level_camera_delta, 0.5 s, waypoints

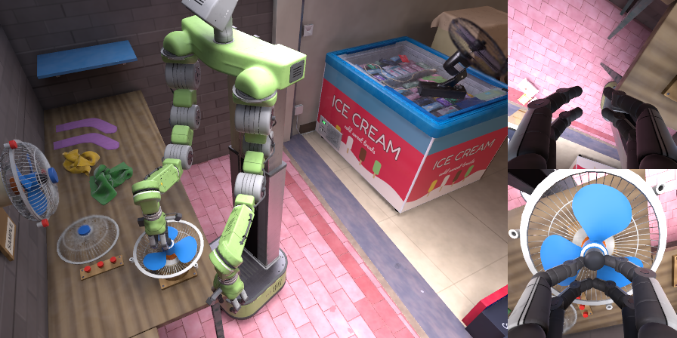R -334 1013 719, 0 100 0, 17 0 -98, 23, tips 17 -16 145, 18 23 147, -18 6 142, -18 -6 142. L -79 1071 528, 0 100 1, -78 0 63, 30, tips 18 23 147, 18 -23 147, -18 -23 146, -18 23 147. Base. Camera 1196, 0 68 74, 100 0 0

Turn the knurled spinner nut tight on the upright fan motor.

R508500516500593499487t500501500i500497499m500500500r500500500 L500500501500500500501t500500500i500500500m500500500r500500500 B500500500
